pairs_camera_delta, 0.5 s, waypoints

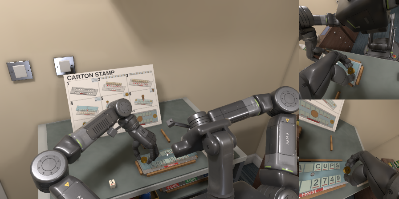R 169 194 973, -3 85 52, 20 -51 84, 25, tips 14 26 124, 24 63 125, 6 69 126, -10 43 56, -22 42 51. L -21 228 903, -3 86 51, -95 -19 26, 25, tips 17 -26 124, 23 -66 125, 6 -68 125, -10 -43 56, -22 -42 51. Base. Camera 723, 4 -85 -52

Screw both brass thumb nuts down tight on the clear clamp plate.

R: position x=+0 y=+1 z=+0 rotation rx=+1.1 ry=-19.3 rz=-11.5 grip=+1 thumb thumb_x=+0 thumb_y=+0 thumb_z=+0 index index_x=+0 index_y=+0 index_z=+0 middle middle_x=+0 middle_y=+1 middle_z=+0 ring ring_x=+0 ring_y=-1 ring_z=+0 little little_x=+0 little_y=+0 little_z=+0 | L: position x=-1 y=+0 z=+1 rotation rx=+1.0 ry=-18.1 rz=-11.7 grip=+2 thumb thumb_x=-1 thumb_y=+1 thumb_z=+0 index index_x=+0 index_y=-1 index_z=+0 middle middle_x=+0 middle_y=-1 middle_z=+0 ring ring_x=+0 ring_y=+2 ring_z=+2 little little_x=+1 little_y=+2 little_z=+2 | base forward=+1 left=+0 turn_left=+0.0
